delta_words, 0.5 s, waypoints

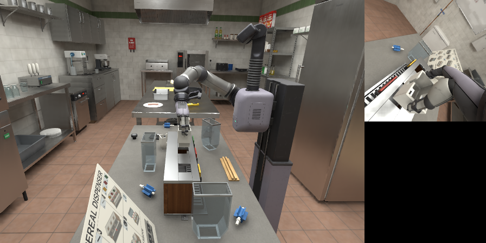R 16 312 800, 0 100 0, 3 0 -100, 68, tips 13 -1 105, 19 81 107, 5 78 105, -8 36 47. Base. Camera 563, 1 33 94, 100 -2 0

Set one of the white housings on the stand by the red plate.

R left 1 down 15 tipaway 0 close 15t501536497i499485502m500478496r500500500 B500500500
